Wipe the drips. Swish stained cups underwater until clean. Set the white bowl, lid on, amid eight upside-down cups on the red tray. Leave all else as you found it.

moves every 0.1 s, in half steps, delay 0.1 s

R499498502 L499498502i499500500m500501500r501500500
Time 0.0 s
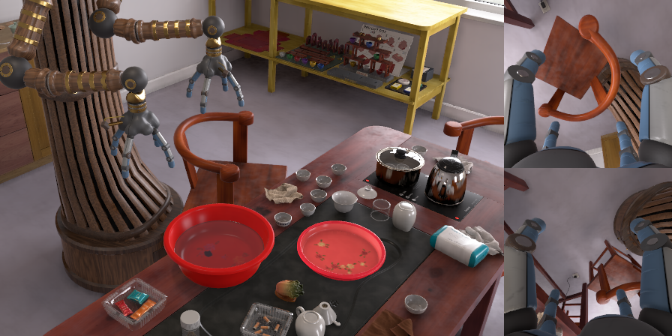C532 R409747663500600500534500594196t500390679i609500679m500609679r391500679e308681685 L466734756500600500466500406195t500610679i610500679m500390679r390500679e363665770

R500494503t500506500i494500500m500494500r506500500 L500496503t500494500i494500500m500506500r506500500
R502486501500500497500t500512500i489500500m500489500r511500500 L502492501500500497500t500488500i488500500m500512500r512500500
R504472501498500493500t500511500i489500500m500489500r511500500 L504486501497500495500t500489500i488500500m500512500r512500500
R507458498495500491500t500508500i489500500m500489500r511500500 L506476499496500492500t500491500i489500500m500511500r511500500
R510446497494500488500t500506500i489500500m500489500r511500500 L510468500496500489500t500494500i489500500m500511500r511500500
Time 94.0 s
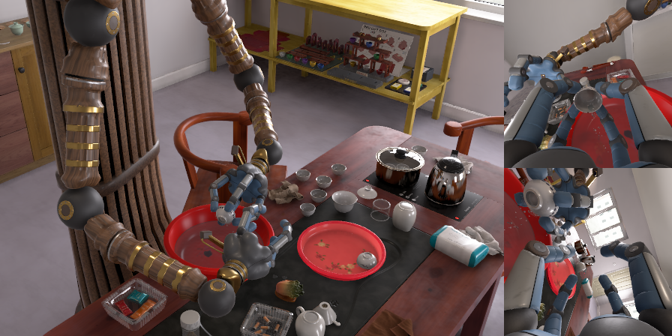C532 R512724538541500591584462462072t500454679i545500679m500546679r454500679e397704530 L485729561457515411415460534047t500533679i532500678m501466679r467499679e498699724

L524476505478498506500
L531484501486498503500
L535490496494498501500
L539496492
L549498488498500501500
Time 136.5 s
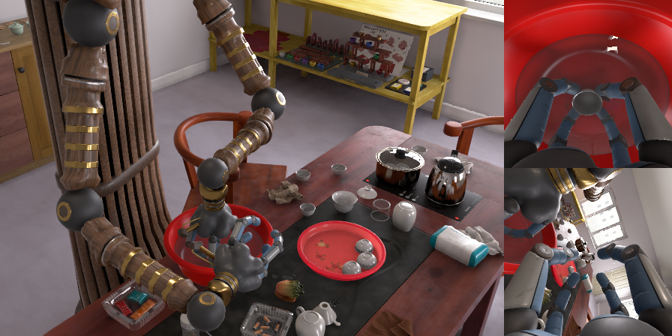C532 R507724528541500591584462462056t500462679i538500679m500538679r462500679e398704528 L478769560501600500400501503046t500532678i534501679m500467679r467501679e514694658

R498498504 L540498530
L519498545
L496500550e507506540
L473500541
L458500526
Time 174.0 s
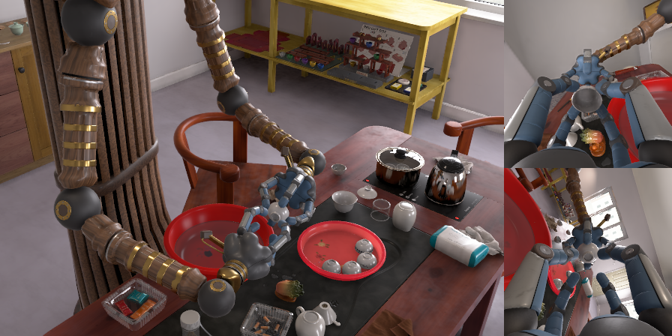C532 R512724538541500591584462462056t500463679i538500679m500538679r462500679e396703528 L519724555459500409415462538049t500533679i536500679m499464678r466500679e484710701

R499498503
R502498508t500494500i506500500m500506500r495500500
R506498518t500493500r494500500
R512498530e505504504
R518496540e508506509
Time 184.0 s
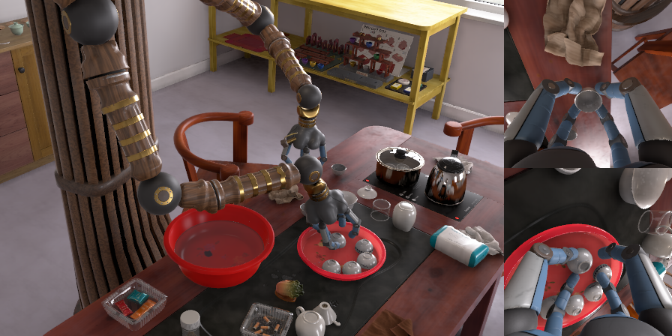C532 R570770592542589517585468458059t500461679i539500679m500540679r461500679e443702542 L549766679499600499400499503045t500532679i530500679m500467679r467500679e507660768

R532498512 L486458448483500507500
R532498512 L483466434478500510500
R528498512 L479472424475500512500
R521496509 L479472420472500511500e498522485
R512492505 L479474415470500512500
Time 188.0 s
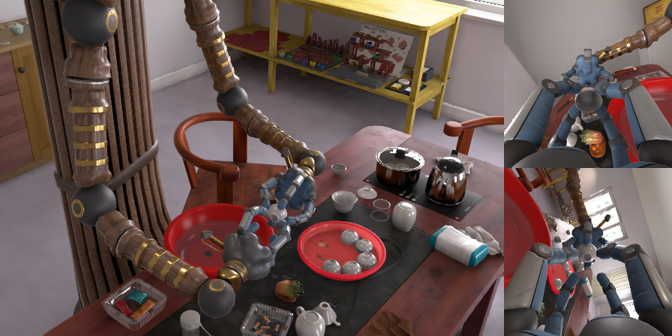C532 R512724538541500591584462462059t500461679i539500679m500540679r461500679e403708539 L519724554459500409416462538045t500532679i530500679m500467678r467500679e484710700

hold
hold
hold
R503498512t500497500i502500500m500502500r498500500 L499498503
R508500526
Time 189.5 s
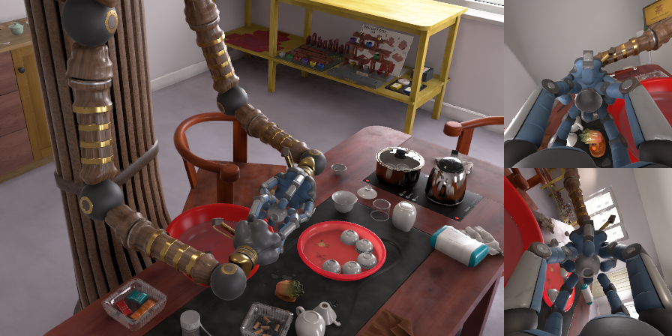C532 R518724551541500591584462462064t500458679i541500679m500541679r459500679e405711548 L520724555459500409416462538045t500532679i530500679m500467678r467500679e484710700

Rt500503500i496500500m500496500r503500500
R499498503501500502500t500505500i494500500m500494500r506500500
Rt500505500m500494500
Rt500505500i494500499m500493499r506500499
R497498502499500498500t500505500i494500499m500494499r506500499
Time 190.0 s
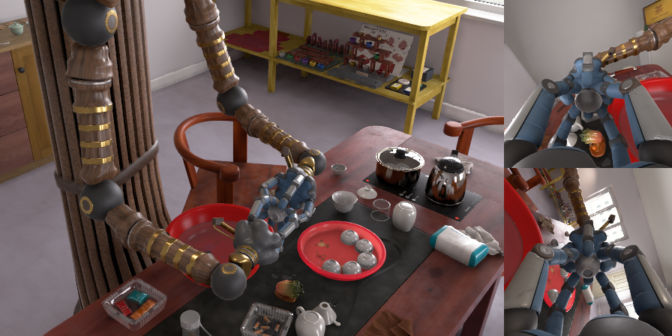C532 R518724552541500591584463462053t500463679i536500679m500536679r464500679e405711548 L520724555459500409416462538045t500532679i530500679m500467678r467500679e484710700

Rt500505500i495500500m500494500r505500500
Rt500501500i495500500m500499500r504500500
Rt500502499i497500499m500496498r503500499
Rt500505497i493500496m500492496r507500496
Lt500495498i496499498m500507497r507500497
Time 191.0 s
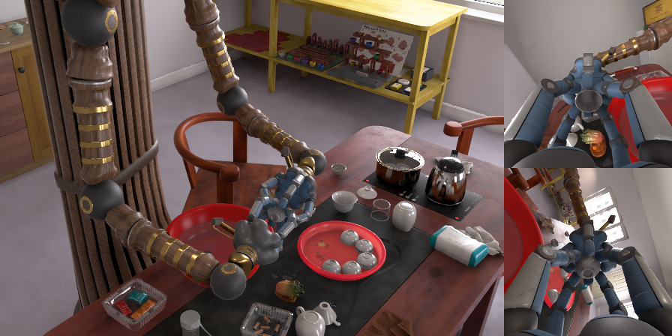C532 R518724552541500591584462462045t500467678i531500678m500532679r467500678e405711548 L520724555459500409416463538048t500534679i532500679m500466679r465500680e484710700

R493498492 L504498514501500502500t500506500i507500500m500494500r495500500
R492500486 L509500527503500501500t500510499i512500500m500489500r490500499
R492500482496498500500 L515502542504500500500t500509499i511500500e511494528
R495504484490498503500 L524506558509502495500t500506500
R502510492486498504500 L531510570514502492500
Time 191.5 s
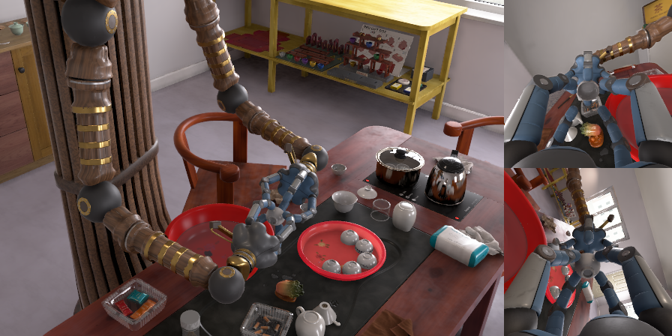C532 R517725548541502591585461463045t500467678i531500678m500532679r467500678e404710545 L522725561459503409415461537069t500544678i543500679m500456678r456500679e484709703

R513514506480498505500 L536514583522500490500
R523518519472496507500 L538518591526500489500e539466577
R528520528468496509500 L540520594530502488500
R529522530468496509500 L542522593529502486500
R530524531468496509500 L541522592529502486500
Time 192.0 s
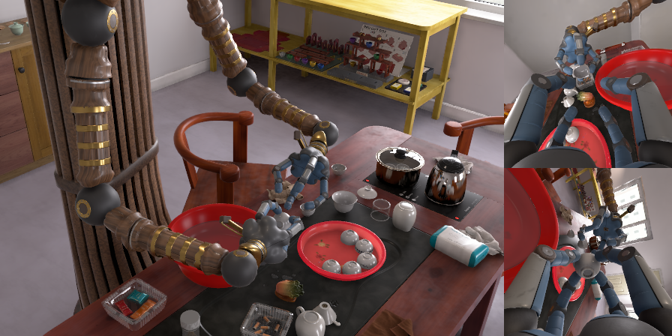C532 R522731551536525590588460475045t500467678i531500678m500532679r467500678e405708539 L533730585461528412411463528072t500546679i545500679m500454679r454500679e492702723

R530524529468496509500 L540522590530502488500
R529522527468496509500 L540520590530500488500e540450562
R529522530467496510500 L540520590531500487500
R529522530466496508500e522484466 L541522592531500487500
R530524531467496507500e529482467 L540522590529502486500
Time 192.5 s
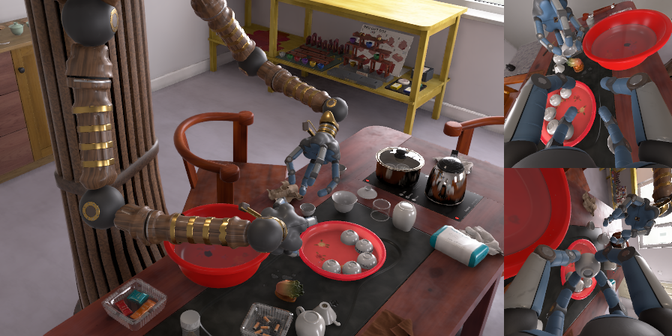C532 R531739559528554579593463492045t500467678i531500678m500532679r467500678e409706532 L545738610466556424407468518072t500546679i545500679m500454679r454500679e501689741

R529524530468496509500e536482470 L540522590529502486500
R529522530468496509500e541480472 L540522590530500488500
R529524530467496507500e547478473 L540522590531500487500
R529524530467496507500e553478476 L539522588531500487500
R530524529467496507500e561476478 L539520588531500487500
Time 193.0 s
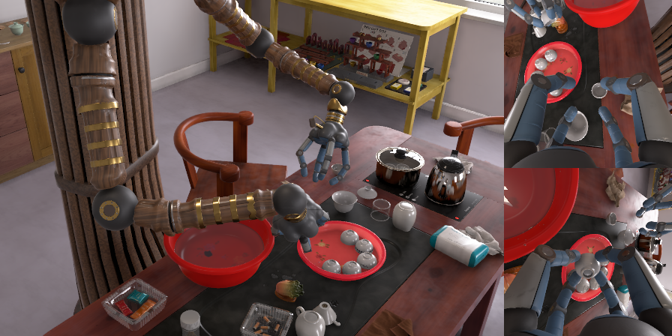C532 R539747566519578560595471507045t500467678i531500678m500532679r467500678e420700524 L557745636474578443404476511072t500546679i545500679m500454679r454500679e507676753

R529524530467496507500e566474483 L539522588530500485500
R529524530467496507500 L539522588530502485500
R530524531468496509500 L539522588530502488500
R530524531468496509500 L539522588530500488500
R529526530469496506500 L538522586531500487500e523464512
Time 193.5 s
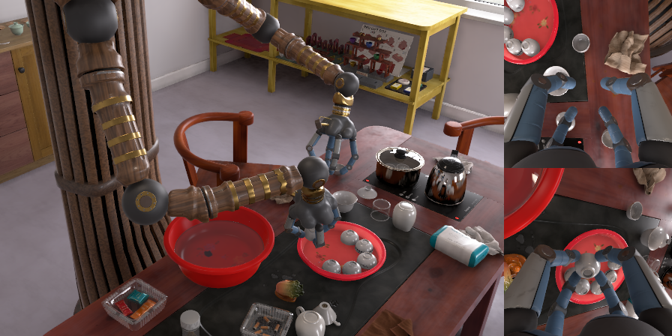C532 R548754574509594534597484518045t500467678i531500678m500532679r467500678e439693520 L569752661485593467401486506072t500546679i545500679m500454679r454500679e512665760

R529526530469496506500 L538522586531500487500e524464509
R529524530469496506500 L537522585530500485500e522468506
R527520526472496507500 L535520577527500487500e518474503
R520518523477496504500 L529518566524500489500e516482500
R513512515483498503500 L521512548518500492500
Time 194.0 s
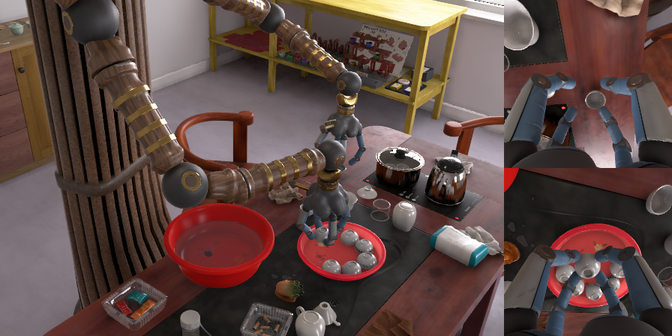C532 R556762581501600507597497525045t500467678i531500678m500532679r467500678e461685526 L580759685496600493400497504072t500546679i545500679m500454679r454500679e516656763

R507506508489498502500 L510504529511500496500
L502500511505500497500
R497498499
hold
L497498499
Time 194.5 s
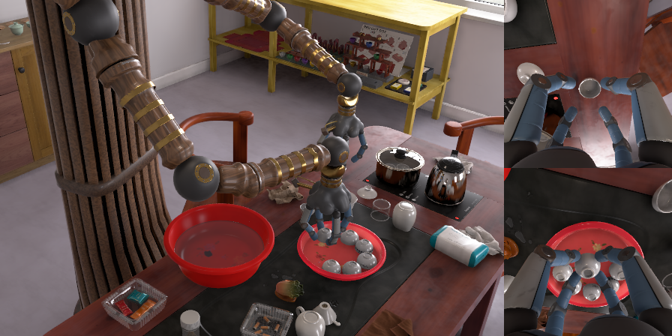C532 R557763583500600500596500527045t500467678i531500678m500532679r467500678e467683530 L583761691500600500400500504072t500546679i545500679m500454679r454500679e517654764

hold
hold
L496498498
R495498496 L495498496
Rt500504499i494499498m499493497r507501498
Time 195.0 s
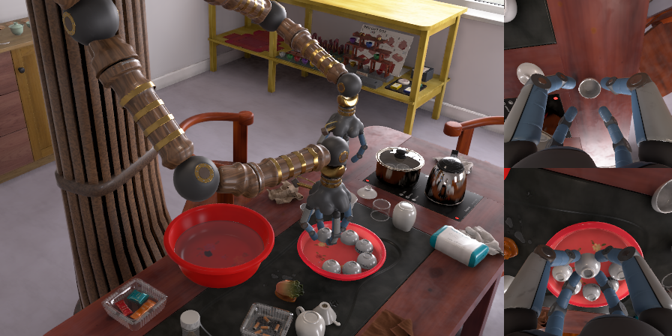C532 R557763583500600500596500527045t500467678i531500678m500532679r467500678e467683530 L583761691500600500400500504072t500546679i545500679m500454679r454500679e517654764

hold
hold
R497508499 L497506499t500496500i497500500m500504500r503500500
R497518499 L496514500t500496499i495500499m500504499r504500499
R496530498 L494526501t500498500i498500500m500501500r502500500
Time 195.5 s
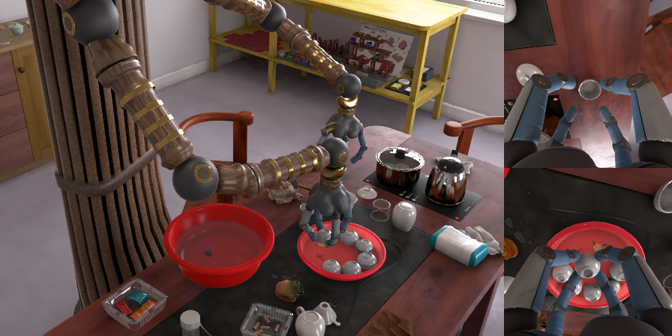C532 R557765582500600500596500526046t500467679i531500678m500532678r468500679e467683530 L583762690500600500400500504069t500544679i544500679m500456679r456500679e517655763

R496538498 L495536503t500499500i498500500m500501500r502500500
R497538499 L497538502t500496499i495500499m500505499r505500499
R497530499e508498509 L496532500t500499500i499500500m500500501r501500500e505512485
R497518499e507496505 L497520499t500501500i501500500m500500501
R498508497 L497510499r498500501
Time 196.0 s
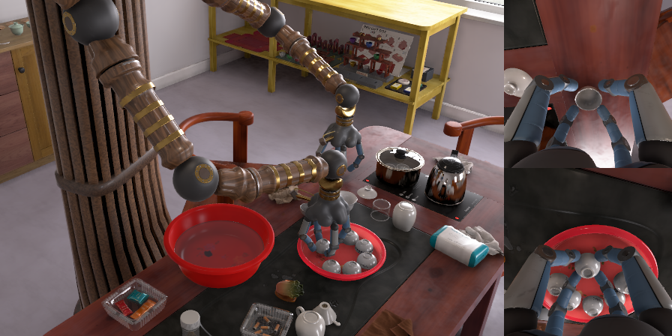C532 R557774582500600500596500527046t500467679i531500678m500532678r468500679e467684532 L582772691500600500400500504062t500541678i540500678m500459678r460500678e517659761

hold
hold
hold
hold
Rt500503499i495499498m499495498r505501498 Lt500498500i498500500m500503500r503500500
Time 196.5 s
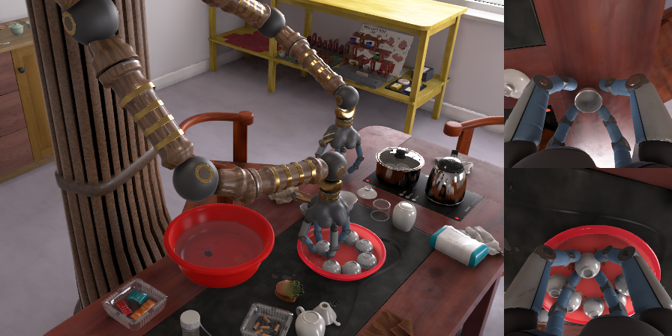C532 R557775582500600500596500527045t500467679i531500678m500532678r468500679e467684532 L582773691500600500400500504065t500542679i542500678m500458679r458500679e517659761

R497498499498502501500t500501499i498500499m500498499r502500499 L497498499500502500500t500496500i496500500m500506500r505500500
R498498501497500502500t500499500i501500500m500501500r499500500 L497498499500500500500t500496500r505500500
R498496501493498504500t500499500m500501500r499500500 Lt500496500i496500500m500506500r505500500
R499492503486498508500t500498500i502500500m500502500r498500500 Lt500496500i496500500m500506500r505500500
R500490504479500512500t500498500i502500500m500502500r498500500 Lt500496500i496500500m500506500r505500500
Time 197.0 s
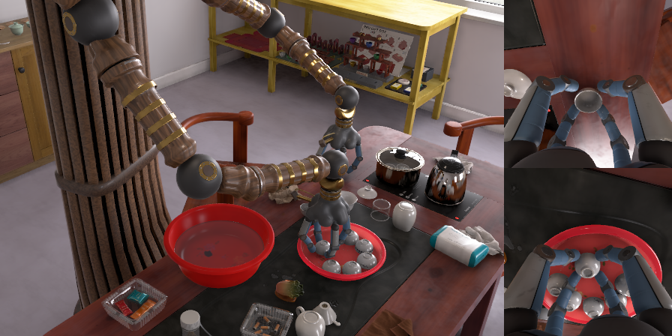C532 R557774582497600496596504527049t500465679i533500679m500533679r466500679e469684534 L582773691500600500400500504053t500537679i537500679m500464679r464500679e517660761

R500488504471500514500i503500500m500502500 Lt500496501i496500501m500506500r505500500
R499486503470500515500m500502500 Lt500496500i496500500m500506499r505500499
R498486501471500517500m500502500r499500500 L498494501t500501500i499500500m500501500r501500500
R496490498471500517500 L497488499t500497498i495500498m500506497r505500498
R492492491476500514500 L499478498t500494497i492500496m500509496r508500496
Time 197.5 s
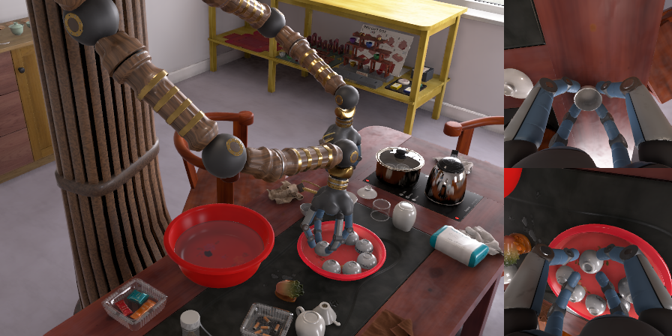C532 R557771582483594471594524523053t500463679i536500679m500536679r464500679e483676546 L582772691500600500400500504047t500535679i535500679m500469680r467500679e517659761

R487492485483500510500 L498468497
R484494477490500503500 L494460490498500501500
R480496470496500500500 L488456479495500503500
R478498466498500501500 L482460469491500505500
R480498470e493500476 L477464456487500505500e500500500
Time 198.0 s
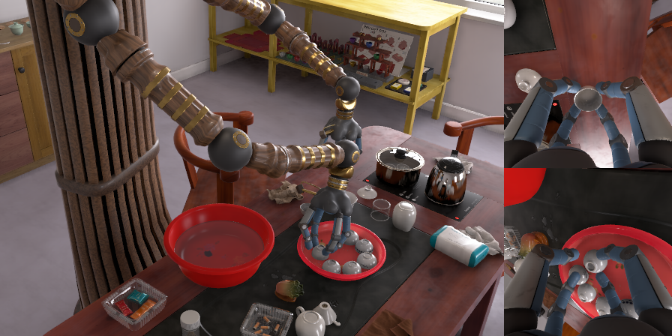C532 R554770576478589460593532520054t500463679i536500679m500536679r464500679e486674550 L581763688498600497400498504044t500534678i533500678m500470679r468501678e516657763

R485500474 L472470443482500508500e500508496
R488498479 L468476433478500510500e497516490
R490492487 L465478428476500511500e493522488
R494484494 L465478428476500511500e492526486
R497472499502500499500i501500500 L465478428476500511500e492528486
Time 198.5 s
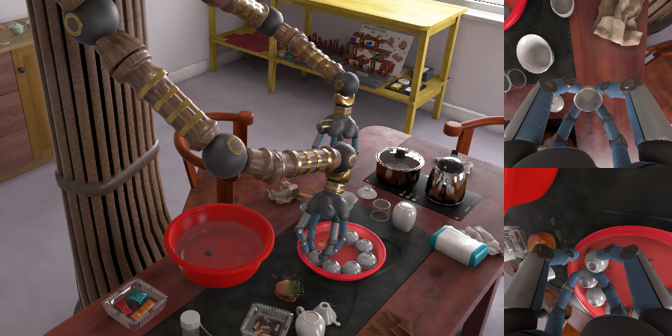C532 R551769570477589460592533520054t500463679i536500679m500536679r464500679e483675544 L573756670490597479401491505044t500534678i533500678m500470679r468501678e515659762

R497462502505500497500 L464478426477500509500e493530483
R492458498510502494500 L464478426477500509500e490530483
R486460492517504490500 L463480427476500511500e491532480
R478466482524504486500 L463480427476500511500e490534478
R473472477528504484500 L464480426476500511500e489534476
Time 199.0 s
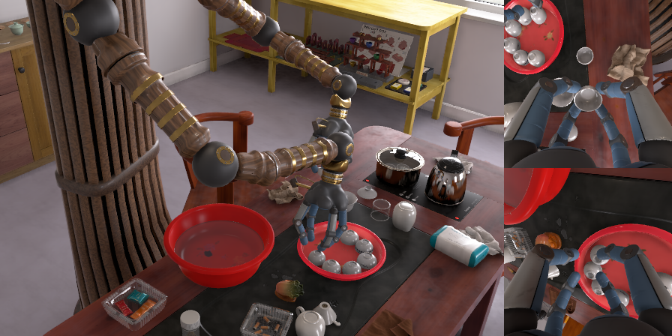C532 R549760570483594469595524521054t500463679i537500679m500536679r464500679e478675534 L563750650481589459402482507044t500534678i533500678m500470679r468501678e512667759

R471474473531506482500 L464478426475500510500e489534474
R471476473531506482500 L465480428475500510500
R472476475531504482500 L464480429476500511500
R473476477532502484500 L464480429478500510500
R472476475532502484500 L464480426478500510500
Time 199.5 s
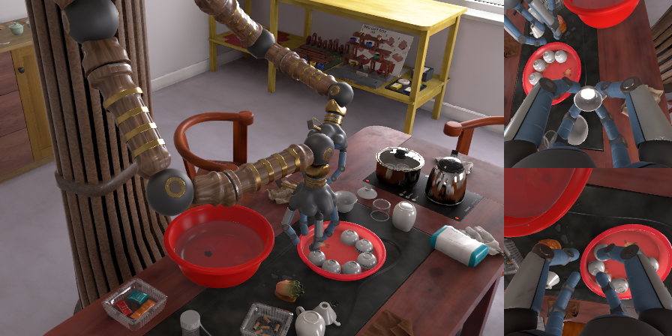C532 R543753564499600498598501521054t500463679i537500679m500536679r464500679e454684517 L554744629472576441404475512044t500534678i533500678m500470679r468501678e508676752

R472478475534502483500 L464480426475500510500
R472478475535502485500e408526488 L465482428475498509500e484538463
R472478475533502486500e415522493 L465482428476498511500e487534461
R473478474533502486500 L463480427478500510500
R472478475533502486500 L464480426477500509500
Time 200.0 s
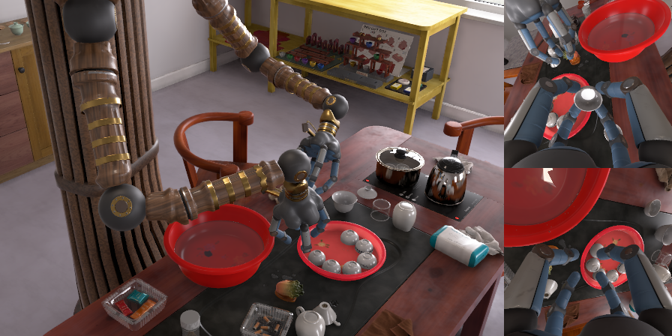C532 R536747559515595529597480516054t500463679i537500679m500536679r464500679e427692513 L544739608466558426407468518044t500534678i533500678m500470679r468501678e503686743

R472478475534502487500 L464480426475500510500m499508497r507499498
R472478475535500489500 L463482427476500511500
R474478476535500489500 L464482426476500511500
R474480476535502489500 L464480426475498510500
R473480477536502491500 L464480426477498509500e477532444
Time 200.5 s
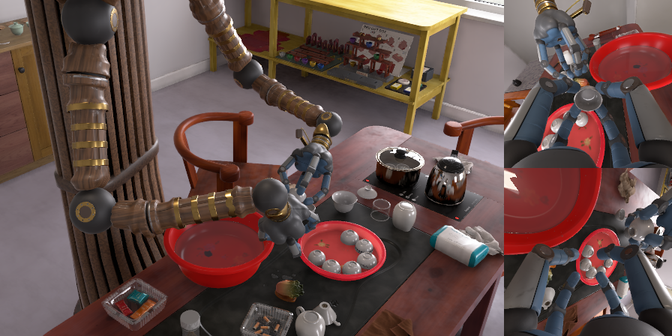C532 R529740553526578557593464506054t500463679i537500679m500536679r464500679e408698518 L535733587461537416410464526044t500534678i533500678m500470679r468500679e497697729

R473480477536500491500 L463480427478500510500e480530442
R474480478536500491500 L463482427476500511500e476530438
R474480478537502492500 L464482426475498510500
R474480478537502492500 L465482430477498509500
R472480479535502493500 L468482436480500509500
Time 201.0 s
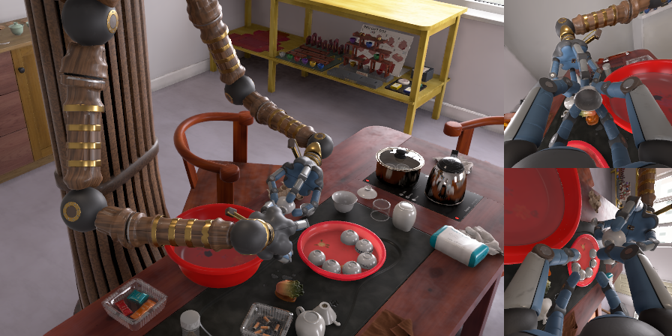C532 R523734547534551579590457490054t500463679i537500679m500536679r464500679e401702525 L525728566459514410414462533044t500534678i533500678m500470679r468500679e490706713

R475480480535502493500e496504509 L472486447483500507500i494501498
R475480480535502493500e498504508 L479488459487498505500
R473480481536504495500e500506512 L489492476490498503500
R474480483536504495500 L491494489
R478482485532504495500
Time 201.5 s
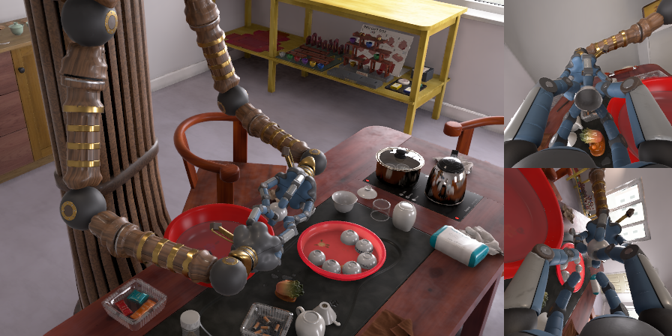C532 R516727541539519590586458472054t500463679i536499679m500536679r464500679e399704530 L519724554458501409416462538044t500534678i533501678m500470679r468500679e485710700

R480484489528502496500
R486488492519502496500
R491492496512502497500
hold
hold
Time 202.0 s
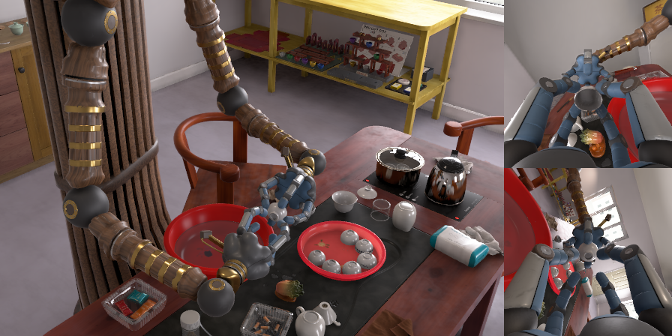C532 R512724538542500591584462461054t500463679i536499679m500536679r464500679e399706534 L519724554459501409416462538044t500534678i533501678m500470679r468500679e484710700

R499498503
hold
hold
hold
R500498504
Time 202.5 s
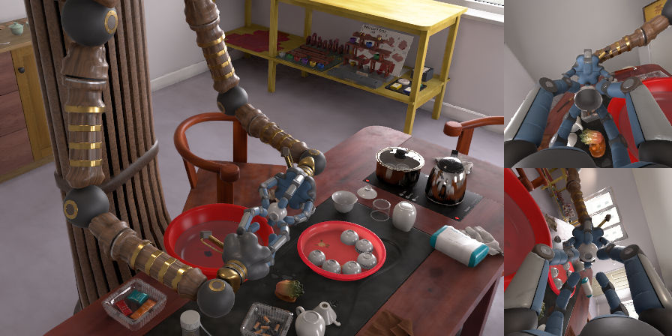C532 R512724538542500591584462462054t500463679i536499679m500536679r464500679e399706534 L519724554459501409416462538044t500534678i533501678m500470679r468500679e484710700

L500498504
R499498505
hold
L498498504
hold
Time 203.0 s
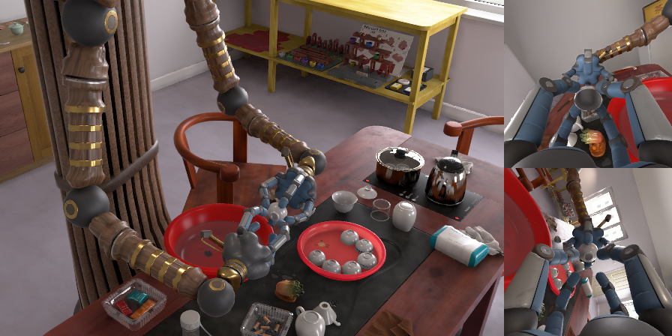C532 R512724538542500591584462462054t500463679i536499679m500536679r464500679e399706534 L519724554459501409416462538044t500534678i533501678m500470679r468500679e484710700

R502498508t500495500i505501500m500505500r495500500
R506496518
R510496529
R515496542e505506516
R517498550
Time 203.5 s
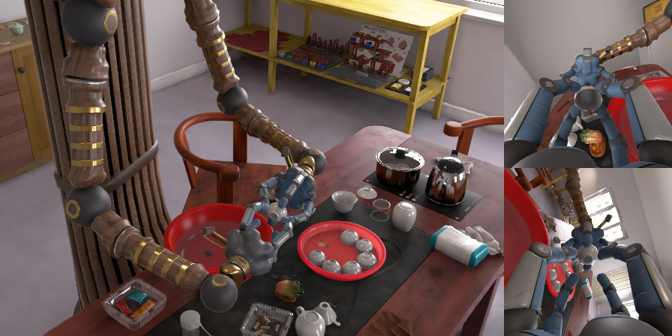C532 R514724542542500591584462462063t500458679i541500679m500541679r459500679e400707537 L519724554459501409416462538044t500534678i533501678m500470679r468500679e484710700

R516498544
R513498534
R508498526
R504498514
hold
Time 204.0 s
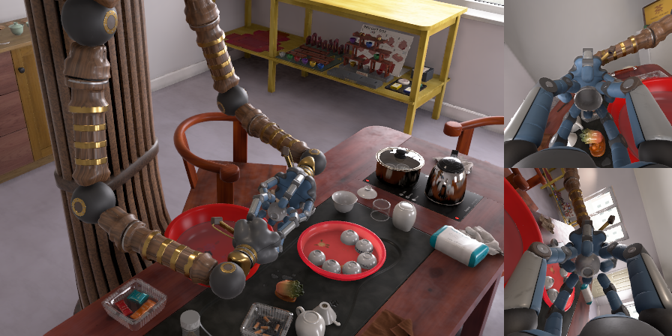C532 R518723552542500591584462462063t500458679i541500679m500541679r459500679e401709543 L519724555459501409416462538044t500534678i533501678m500470679r468500679e484710700

hold
hold
R498498504501498502500t500505500i496500500m500495500r505500500
hold
Rt500505500i496500500r505500500
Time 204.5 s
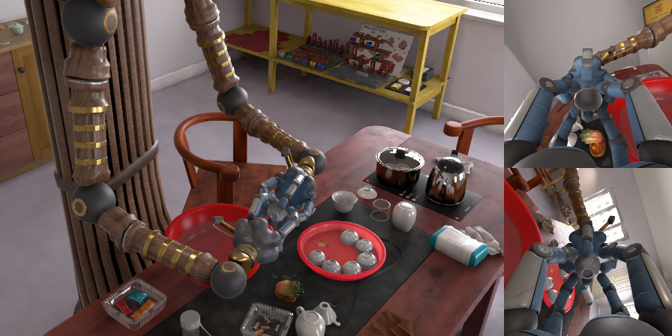C532 R518723552541500591585462462059t500461679i540500679m500539679r461500679e401709543 L519724554459501409416462538044t500534678i533501678m500470679r468500679e484710700

Rt500505500i496500500m500495500r506500500
R498498501499500498500t500505500i496500500m500495500r505500500
Rt500505500i496500500m500495500r502500500
Rt500501500i495500500m500495500r500500499
Rm499500500
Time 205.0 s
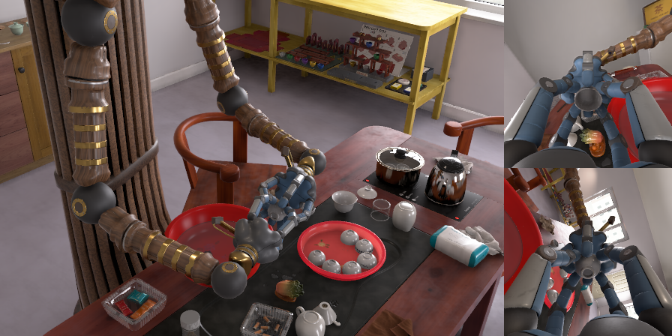C532 R518723552541500591584462462046t500467680i534500679m500533679r465500680e401709542 L519724554459501409416462538044t500534678i534501678m500470679r468500679e484710700

Rt500503499i499500500m500498499r504500499 Lt500496499i495501499m499506498r506500498
Rt500507497i496500497m500494497r509500497 Lt500499499i498500499m500502499r502500499
Rt500508497i494500497m501491497r510500497 L499500503499500498500t500501500i501500500m500499500r499500500
Ri493500497 Lt500501500m500499500
Rm500492497 L498498504t500502500i502500500m500498500r498500500
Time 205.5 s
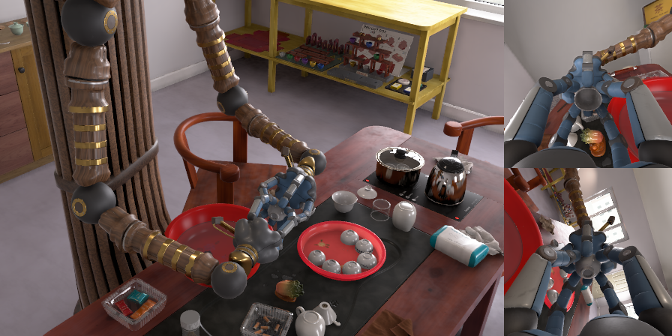C532 R518723552541500591584462462044t500468679i533500678m500532679r466500679e401709542 L520724555459501409415463538047t500535679i535501679m500469679r467501679e484710700

R496498498t500506498 L500498507t500502500i502500500m500497500r497500500
R493498492 L504498514501500502500t500505500i506500500m500493500r492500500
R491500484498500501500 L508500526t500510500i510500500m500487500r488500500
R491502480496500500500 L511500535503500498500t500508500
R499506487489498502500 L514502545509502495500i505500500e517490538
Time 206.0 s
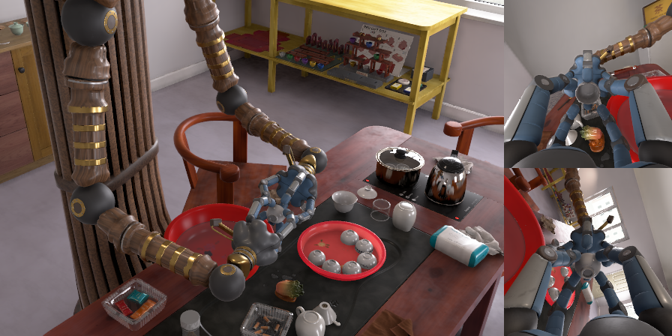C532 R517724549541501591585462463044t500468679i533500678m500532679r466500679e401709541 L521724558459501409416462537064t500543679i543501679m500459679r458501679e484710701

R509512499481496504500 L518504555515502494500r498499500e528482553
R519518517473494506500 L519508561522502490500
R528522528469494506500 L516508564528502484500
R533524534466494508500e512486465 L516510564529502483500
R533524534466494508500e515484462 L516512564530502485500
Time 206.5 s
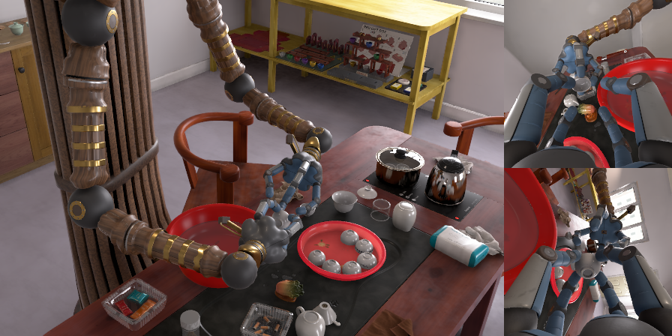C532 R522729551536522591588459476044t500468679i533500678m500532679r466500679e402706533 L526727573460523411412464531072t500546679i546501679m500454679r455500679e490705716

R533526534465494507500e519484466 L515512563533504486500
R533526534465494507500e525482467 L515510563532504484500
R533526534464496509500 L515510563532502484500
R533526537464496509500 L515512563532502484500
R533526537465494507500 L514512561532502484500
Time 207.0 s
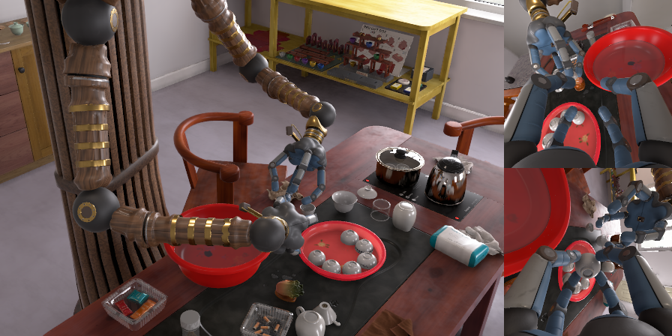C532 R531738560527554580592461495044t500468679i533500678m500532679r466500679e408701524 L531732591464554424407469522072t500546679i546501679m500454679r455500679e502693733

R533524534465494507500 L514512561530502485500i500499500
R533526534465494507500 L514512561530502485500
R534526536465494507500 L514512561532502484500
R533526537465494507500e572470477 L514512561532504484500
R533526537465494507500e577468481 L516514560532502484500
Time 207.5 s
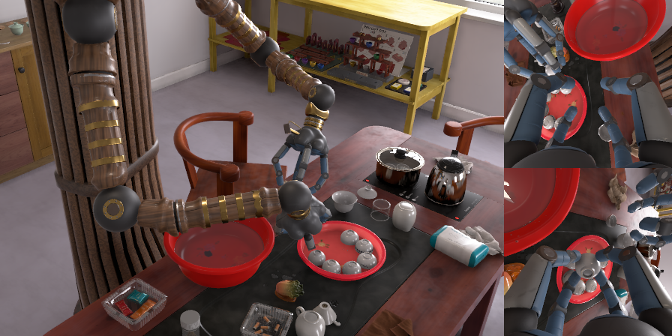C532 R541747569517579559594470513044t500468679i533500678m500532679r466500679e423695517 L536737608473578444404478515072t500546679i546500679m500454679r455500679e512681743

R533526537466494506500i494500498r508498497 L513514559532502484500
R532526535466494506500 L513514559532502484500
R532526535466494508500 L513512559532502484500e544456500
R533526534465494507500 L513514559533502486500
R533528534465494507500 L514514557533502486500
